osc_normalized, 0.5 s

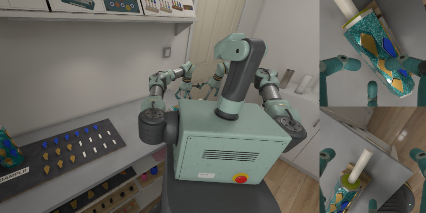R 692 -164 146, 23 19 -95, -73 -61 -30, 138, tips 0 -77 146, 66 38 147, -66 38 147. L 615 24 125, 0 0 -100, -81 -58 0, 43, tips 0 30 132, 25 -15 132, -25 -15 133. Base. Camera -335 196 659, 84 0 -54, 3 -100 5

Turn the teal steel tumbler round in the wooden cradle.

[-0.428, 0.669, -0.030, -0.203, 0.259, -0.008, -0.95, 0.000, 0.000, 0.000, 0.000, 0.000, 0.000, 0.000, 0.000, 0.000, -0.339, 0.830, 0.014, 0.008, 0.002, 0.542, 0.39, 0.000, 0.000, 0.000, 0.000, 0.000, 0.000, 0.000, 0.000, 0.000, 0.000, 0.000, 0.000]
